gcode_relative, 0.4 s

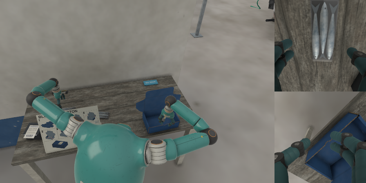R 382 -241 191, 0 0 -100, 20 98 0, 36, tips 0 -27 145, 12 26 147, -12 26 147. L 369 656 108, 2 1 -100, -89 -45 -2, 99, tips 0 59 146, 12 -58 147, -12 -58 147. Base. Camera -419 -268 1236, 69 22 -69, 31 -95 2

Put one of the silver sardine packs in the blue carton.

T1 G91 G1 X0.1 Y0.3 Z-0.4 A0.0 B0.0 C0.0 S35.7
T2 G91 G1 X-1.9 Y4.4 Z-33.1 A0.0 B0.1 C0.8 S99.6
